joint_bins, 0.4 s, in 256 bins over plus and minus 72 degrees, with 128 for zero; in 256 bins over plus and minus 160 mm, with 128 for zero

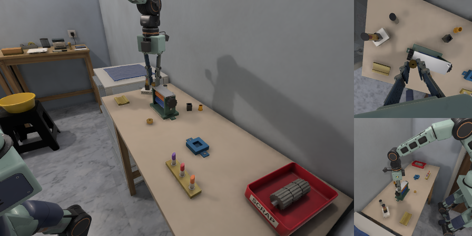R joints -19 42 -19 80 14 61 165, 605 69 128, 0 0 -100, 22 -98 0, 24. Torso joints 369. Base. Camera 94 -440 388, 68 50 -54, 60 -80 1

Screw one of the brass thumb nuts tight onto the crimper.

128 128 128 128 129 128 128 16 128 128 128 128
